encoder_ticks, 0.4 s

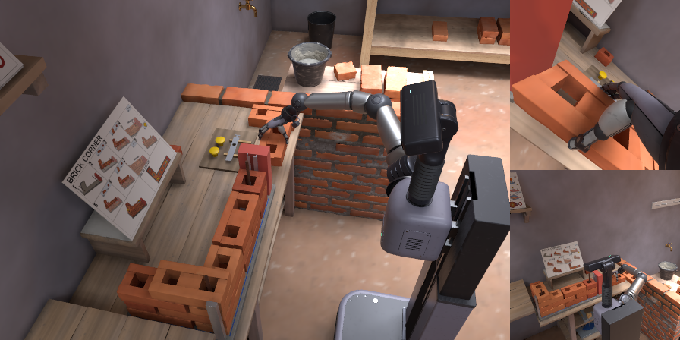R joints 125 69 39 70 -52 -43 -13, 559 -423 134, -1 21 -98, 100 1 0, 81, tips 13 -11 102, 17 99 98, 3 98 99, -10 99 96. Torso joints 679. Base. Camera 240 852 1344, 21 -66 -72, -97 -24 -7
3471,2835,2490,2849,1457,1559,1894,81,13,-11,102,17,99,98,3,98,99,-10,99,96,679,0,0,2048

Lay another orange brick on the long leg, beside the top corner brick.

3640,2778,2491,2787,1439,1373,1951,81,13,16,105,17,83,103,4,89,100,-10,97,97,680,0,0,2048
